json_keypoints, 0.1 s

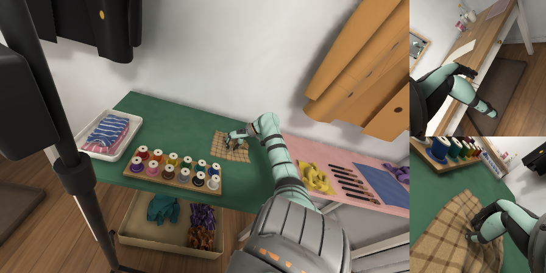R 330 -659 13, 2 1 -100, 87 50 2, 16, tips 13 16 105, 18 47 105, 4 42 106. L 666 221 168, 0 0 -100, -99 -16 0, 81, tips 13 10 103, 18 -89 104, 3 -89 105. Base. Head -55 30. Camera 212 -74 497, 31 -71 -63, -78 -57 26
{"right": {"points": [327.7, -659.3, 133.0, 313.9, -667.6, 12.7, 345.5, -649.5, 13.4], "thumb": [12.6, 15.7, 104.5], "index": [18.0, 47.2, 105.2], "middle": [3.5, 42.2, 105.9]}, "left": {"points": [666.2, 221.1, 288.1, 616.4, 212.6, 168.2, 715.7, 228.9, 168.0], "thumb": [12.7, 10.3, 103.3], "index": [17.8, -89.0, 104.3], "middle": [3.4, -89.5, 105.3]}, "base": [0.0, 0.0, 0.000], "head": [-0.961, 0.522]}

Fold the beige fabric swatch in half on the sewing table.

{"right": {"points": [327.2, -660.2, 130.0, 320.3, -664.1, 9.8, 337.8, -654.1, 10.2], "thumb": [13.6, 32.7, 101.5], "index": [17.0, 38.2, 102.2], "middle": [3.5, 38.2, 102.9]}, "left": {"points": [666.5, 220.5, 287.9, 616.7, 212.0, 168.0, 716.0, 228.4, 167.8]}}
